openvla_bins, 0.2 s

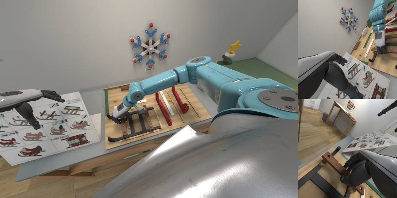R -151 124 579, 0 62 78, -95 25 -20, 19, tips 15 31 123, 24 66 125, 6 65 125. L -379 49 379, 1 61 79, -18 78 -60, 96, tips 15 12 123, 21 -106 124, 4 -106 125. Base. Head -35 52. Camera 624, 0 -62 -79

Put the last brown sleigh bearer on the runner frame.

128 131 131 128 128 128 12 128 128 128 128 128 128 128 128 128 128 128 128 128 128 128 255 128 128 128 128 128 128 128 128 128 128 128 128 128 128
